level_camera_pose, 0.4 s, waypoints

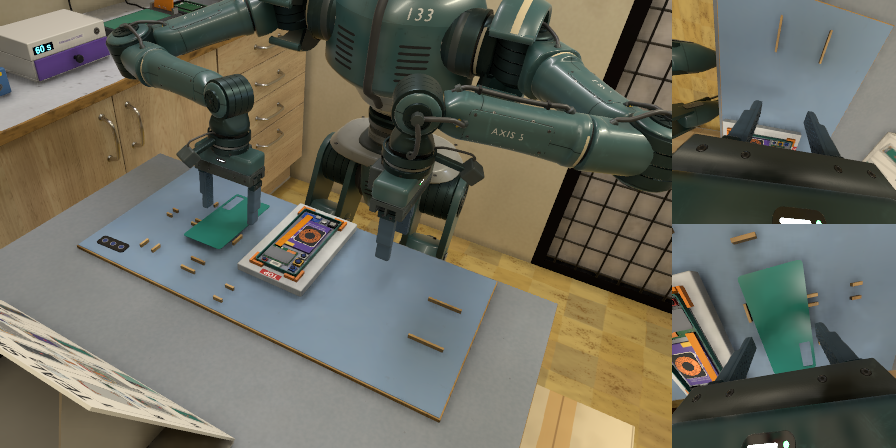R -145 578 774, -3 100 -5, -90 0 44, 84. L 120 488 606, 0 100 0, -46 0 -89, 60. Base. Camera 616, 5 61 79, 100 -8 0
R464644444497600495410500544084 L530622402500600500454500411060 B500500500

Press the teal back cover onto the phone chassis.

L552620393501600500454500411060
